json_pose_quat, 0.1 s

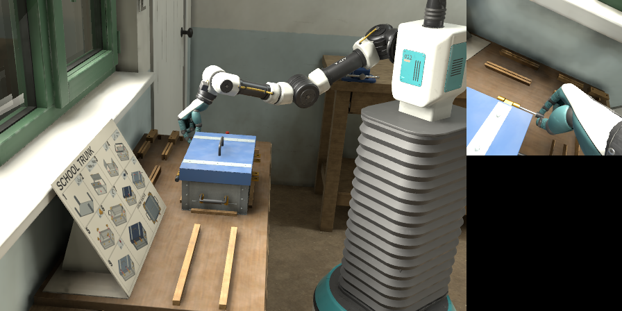R 672 -396 118, 3 35 -94, 71 -66 -22, 1, tips 14 33 126, 16 55 125, 7 44 65, -9 38 59, -20 38 54. Base. Camera 1562 1045 765, -55 -74 -38, -81 58 4
{"arm": {"position": [0.672, -0.396, 0.118], "rotation": [0.157, -0.909, -0.379, -0.081], "gripper": 0.001, "thumb": [0.014, 0.033, 0.126], "index": [0.016, 0.055, 0.125], "middle": [0.007, 0.044, 0.065], "ring": [-0.009, 0.038, 0.059], "little": [-0.020, 0.038, 0.054]}, "base": [0.000, 0.000, 0.000]}

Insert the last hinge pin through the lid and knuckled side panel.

{"arm": {"position": [0.675, -0.392, 0.118], "rotation": [0.156, -0.909, -0.379, -0.081], "gripper": 0.000, "thumb": [0.016, 0.047, 0.122], "index": [0.019, 0.040, 0.120], "ring": [-0.010, 0.038, 0.059]}}
